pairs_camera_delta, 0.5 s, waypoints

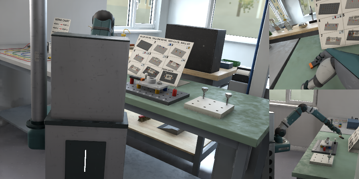R -193 -147 1783, -62 42 66, 76 13 64, 57, tips 15 -3 124, 15 96 125, 6 43 74. Base. Camera 1272, 9 -96 -28

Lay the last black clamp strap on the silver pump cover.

position x=+12 y=-16 z=+3 rotation rx=-2.1 ry=-5.9 rz=-13.2 grip=+1 thumb thumb_x=+0 thumb_y=+0 thumb_z=+0 index index_x=+0 index_y=+0 index_z=+0 middle middle_x=+0 middle_y=+0 middle_z=+0 | base forward=+1 left=+0 turn_left=-0.1
